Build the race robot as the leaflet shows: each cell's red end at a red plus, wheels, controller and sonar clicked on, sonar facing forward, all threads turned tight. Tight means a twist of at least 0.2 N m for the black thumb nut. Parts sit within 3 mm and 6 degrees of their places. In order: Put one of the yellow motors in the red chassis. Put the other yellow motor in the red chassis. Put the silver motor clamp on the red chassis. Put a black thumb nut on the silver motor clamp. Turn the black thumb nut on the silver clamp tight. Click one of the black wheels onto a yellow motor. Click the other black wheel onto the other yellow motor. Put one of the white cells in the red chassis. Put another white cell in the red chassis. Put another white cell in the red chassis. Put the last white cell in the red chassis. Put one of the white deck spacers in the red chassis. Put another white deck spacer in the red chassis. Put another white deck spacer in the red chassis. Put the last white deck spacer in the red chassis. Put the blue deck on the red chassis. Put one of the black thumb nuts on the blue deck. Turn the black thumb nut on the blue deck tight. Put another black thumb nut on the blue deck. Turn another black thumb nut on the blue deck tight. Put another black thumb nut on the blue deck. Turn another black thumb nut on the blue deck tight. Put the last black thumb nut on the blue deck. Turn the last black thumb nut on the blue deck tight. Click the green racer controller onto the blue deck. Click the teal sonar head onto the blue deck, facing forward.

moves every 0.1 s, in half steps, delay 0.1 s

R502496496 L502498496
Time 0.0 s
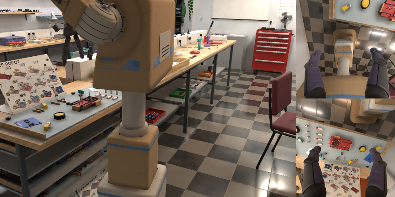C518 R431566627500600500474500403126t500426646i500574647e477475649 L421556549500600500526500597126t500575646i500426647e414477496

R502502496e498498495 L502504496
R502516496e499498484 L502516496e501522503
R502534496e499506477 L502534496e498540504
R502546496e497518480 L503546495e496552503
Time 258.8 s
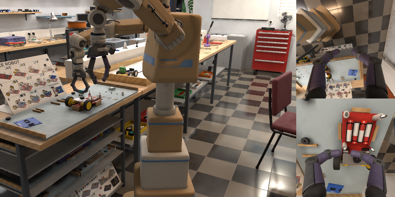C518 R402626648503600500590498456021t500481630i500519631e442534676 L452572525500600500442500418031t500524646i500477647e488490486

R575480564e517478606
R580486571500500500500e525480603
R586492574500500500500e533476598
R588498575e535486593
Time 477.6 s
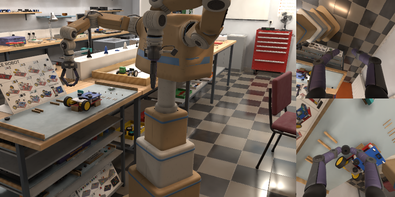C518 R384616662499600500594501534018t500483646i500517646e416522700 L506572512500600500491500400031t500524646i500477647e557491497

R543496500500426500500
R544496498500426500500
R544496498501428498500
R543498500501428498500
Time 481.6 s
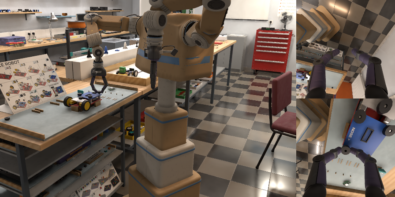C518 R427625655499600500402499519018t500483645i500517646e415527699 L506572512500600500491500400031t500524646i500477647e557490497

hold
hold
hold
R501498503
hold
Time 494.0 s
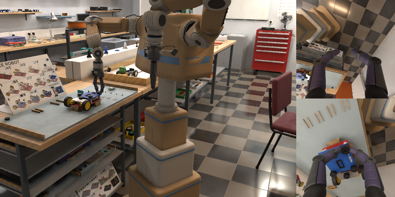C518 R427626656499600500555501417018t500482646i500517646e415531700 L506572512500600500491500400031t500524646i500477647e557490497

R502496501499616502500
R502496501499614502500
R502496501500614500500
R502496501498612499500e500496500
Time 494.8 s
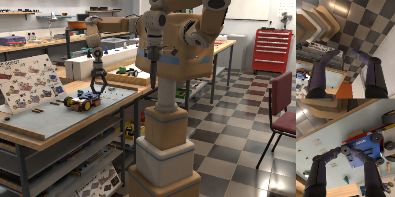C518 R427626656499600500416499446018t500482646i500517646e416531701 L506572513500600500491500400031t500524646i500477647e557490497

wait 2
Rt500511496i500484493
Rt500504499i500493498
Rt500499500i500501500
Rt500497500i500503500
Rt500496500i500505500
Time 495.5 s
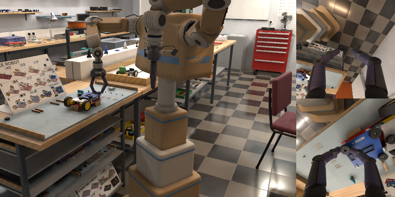C518 R427626656500600500412500453021t500480646i500518647e416531701 L506572512500600500491500400031t500524646i500477647e557490497

hold
Ri500503500
Ri500502500
hold
R502494501i500501500
R501488503500498500500
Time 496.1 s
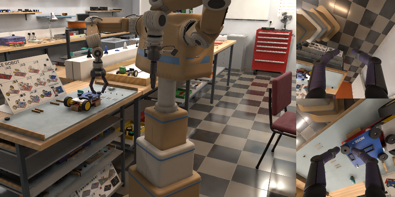C518 R427625656500600500412500453029t500477646i500522647e416531701 L506572512500600500491500400031t500524646i500477647e557490497

R501488503500464500500
R502494501500422500500
R502498501502396501500e497496494
R502498501502386501500
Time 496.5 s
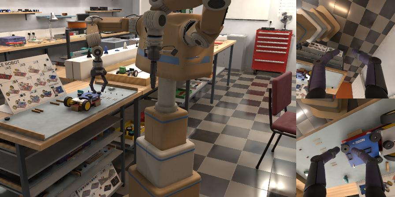C518 R427624656500600500427500432030t500477646i500523647e416531702 L506572512500600500491500400031t500524646i500477647e557490497

R502496501500386500500
R502498501500388500500
R502498501500386500500e499494497
R502498501502388501500
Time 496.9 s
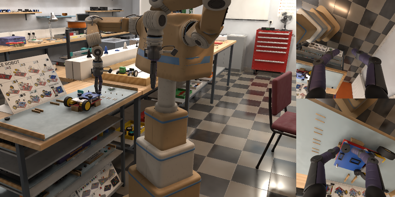C518 R427624656499600500498500400030t500477646i500523647e416531702 L506572512500600500491500400031t500524646i500477647e557490497

R503496499502386501500
R503496499502386501500
R503498499501388498500
R502498501501386498500e497494496
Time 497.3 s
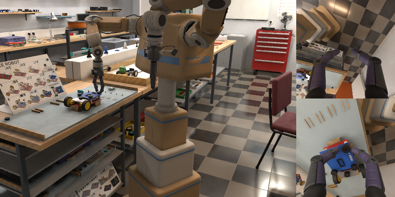C518 R427624656499600500570501429030t500477646i500523647e416530701 L506572512500600500491500400031t500524646i500477647e557490497

R502498501500386500500
R502496501499388502500
R504498502502388501500
R504498502502386501500e498494495
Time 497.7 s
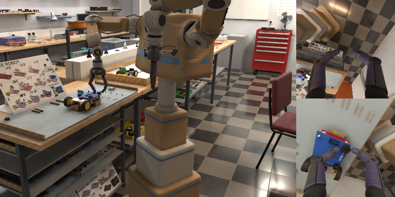C518 R427624656499600500600501500030t500477646i500523647e416529701 L506572512500600500491500400031t500524646i500477647e557490497

R502498501500388500500
R502496501500388500500
R502498501500386500500
R502498501500386500500
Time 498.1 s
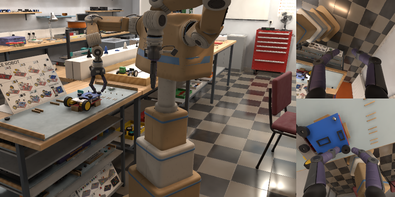C518 R427624656499600500569500572030t500477646i500523647e415529701 L506572512500600500491500400031t500524646i500477647e557490497

R502498501502388501500e498494495
R502496501502386501500
R503496499500384500500
R503498499500386500500
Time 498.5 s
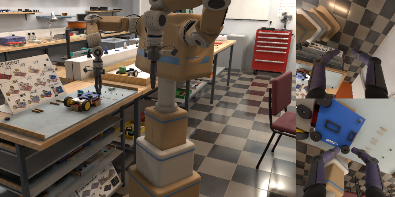C518 R427624656499600500497500600030t500477646i500523647e415528700 L506572512500600500491500400031t500524646i500477647e557490497

R502498501500388500500e498494495
R502498501500388500500
R502496501500388500500
R504498502500390500500
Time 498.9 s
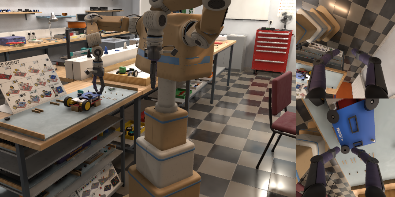C518 R427624656499600500426500567030t500477646i500523647e415528700 L506572512500600500491500400031t500524646i500477647e557490497

R502502501500422500500
R502508501500464500500
R502508501502492501500
hold
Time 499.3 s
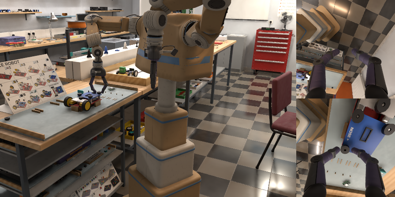C518 R427625656499600500402500519030t500477646i500523647e415529700 L506572512500600500491500400031t500524646i500477647e557490497

R502498501500500500500
hold
Ri500502501
Rt500504500i500498501
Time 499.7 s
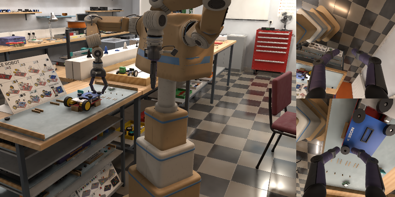C518 R427626656499600500402499518029t500477646i500522646e415529700 L506572512500600500491500400031t500524646i500477647e557490497

Rt500506500i500496501
Ri500495500
Rt500501500i500494500
Ri500494499
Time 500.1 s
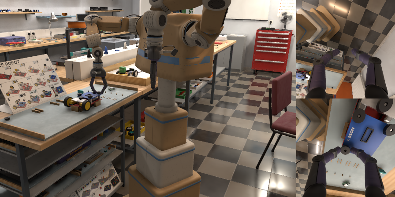C518 R427626656499600500402499518022t500480647i500519647e415529700 L506572512500600500491500400031t500524646i500477647e557490497

Rt500505498i500494498
Rt500511496i500488495
Rt500516494i500482492
R502498501500504500500i500481492
R502498501500536500500
R502498501499578502500e497498496
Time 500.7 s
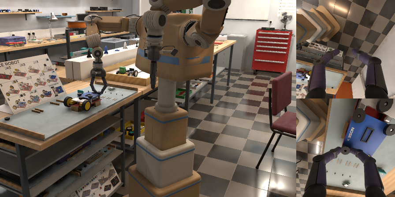C518 R427626656500600500402500519018t500482646i500517647e415529700 L506572512500600500491500400031t500524646i500477647e557490497

R502498501499604502500
R502496501500612500500
R502498501498616499500
R500498500499614502500e499500497 Le497500501
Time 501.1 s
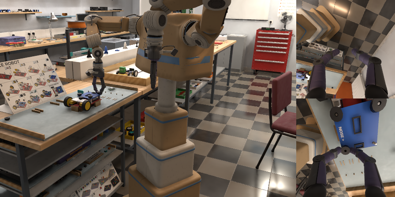C518 R427626656499600500433499574018t500482646i500517647e415529700 L506572512500600500491500400031t500524646i500477647e557490497

R502496501499612502500
R502496501500612500500
R500498500500614500500
R500498500500612500500e497500496
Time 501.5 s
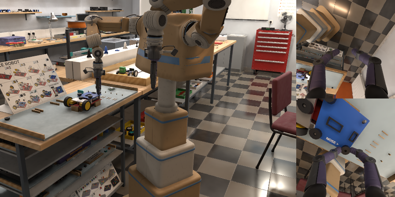C518 R427626656499600500507500600018t500482646i500517647e415530700 L506572512500600500491500400031t500524646i500477647e557490497

R500496500499612502500
R500496500499616502500
R502498501499614502500
R502498501500614500500e497498496
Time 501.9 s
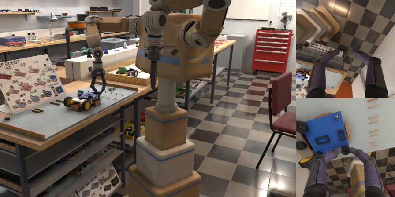C518 R427626656499600500576500565018t500482646i500517647e415530700 L506572512500600500491500400031t500524646i500477647e557490497

R502496501500614500500
R502496501500612500500
R502496501499612502500
R502498501499614502500e498500499
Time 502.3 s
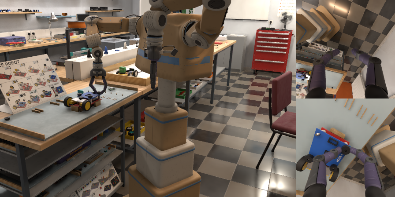C518 R427626656500600501600500491018t500483646i500517647e415531700 L506572512500600500491500400031t500524646i500477647e557490497

R502496501499614502500
R500496500498614499500
R502496501498614499500
R502496501499612502500e498498499
